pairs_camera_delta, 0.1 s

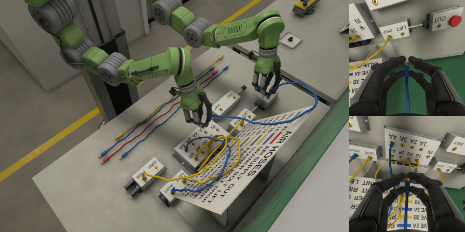R 98 16 847, 35 69 63, 53 -70 47, 3, tips 18 -10 147, 18 10 147, -18 12 147, -18 -12 147. L 355 -100 918, 20 77 61, 85 -44 28, 4, tips 18 10 147, 18 -10 147, -18 -12 147, -18 12 147. Base. Camera 939, -1 -56 -83

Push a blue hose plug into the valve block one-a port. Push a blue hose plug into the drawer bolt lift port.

R: position x=+15 y=-5 z=+53 rotation rx=-0.9 ry=+2.9 rz=+1.7 index index_x=+0 index_y=+0 index_z=+0 middle middle_x=+0 middle_y=-24 middle_z=-12 ring ring_x=+0 ring_y=+24 ring_z=-12 | L: position x=-16 y=+22 z=+37 rotation rx=-3.0 ry=-0.4 rz=-3.3 grip=-1 index index_x=+0 index_y=+0 index_z=+0 middle middle_x=+0 middle_y=+26 middle_z=-13 ring ring_x=+0 ring_y=-24 ring_z=-13 | base forward=+0 left=+0 turn_left=+0.0
